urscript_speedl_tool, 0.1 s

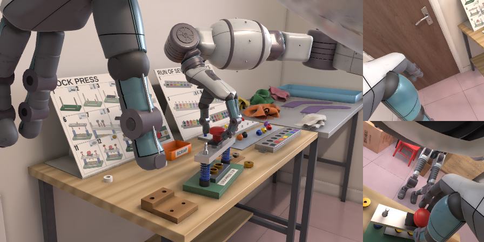R 99 238 860, -1 100 0, 76 1 -64, 46, tips 21 25 154, 34 91 155, 9 91 155. L -87 80 269, 0 100 0, 88 0 -47, 119, tips 22 14 152, 30 -130 154, 6 -130 154. Base. Camera 387, 0 24 97, 100 -2 0

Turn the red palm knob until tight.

speedl(in_tool([0.007, 0.000, 0.002, -0.02, 0.01, -2.08]), a=5) # right
rq_move(177) # right
set_thumb([0.000, 0.040, 0.000]) # right
set_index([0.000, -0.030, 0.000]) # right
set_middle([0.000, -0.040, 0.000]) # right
speedl(in_tool([0.000, 0.000, 0.000, 0.00, 0.00, 0.00]), a=5) # left
rq_move(0) # left
set_thumb([0.000, 0.000, 0.000]) # left
set_index([0.000, 0.000, 0.000]) # left
set_middle([0.000, 0.000, 0.000]) # left
set_base([0.000, 0.000, 0.00])
